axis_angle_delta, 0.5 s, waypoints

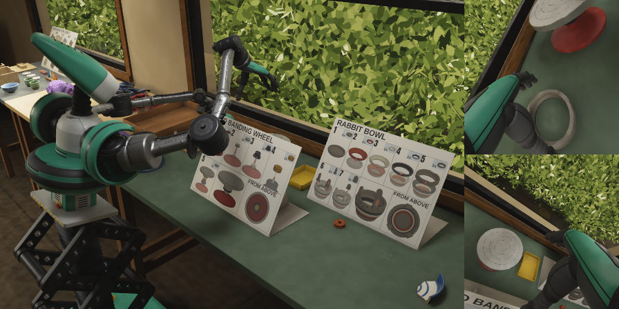R 581 -290 1152, 1 0 -100, 99 -12 1, 96, tips 15 -22 117, 21 117 119, 4 116 119, -13 117 115, -29 114 95. L 688 7 850, 0 1 -100, -68 74 1, 96, tips 15 27 115, 21 -120 115, 3 -120 117, -13 -121 113, -28 -117 92. Base. Camera -496 -1410 1713, 58 68 -45, 74 -67 -6

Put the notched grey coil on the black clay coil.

right position: 0.0 0.0 0.0; thumb: -0.1 0.0 -0.1; index: 0.1 0.3 -0.3; middle: 0.0 0.0 0.0; ring: 0.0 0.0 0.1; little: 0.0 0.0 0.0
left position: 0.1 0.1 -3.4; rotation: -0.03 -1.00 0.04 0.2; thumb: 0.0 0.0 0.0; ring: 0.0 0.0 0.0; little: 0.0 0.0 0.0
base: 0.0 0.0 0.0
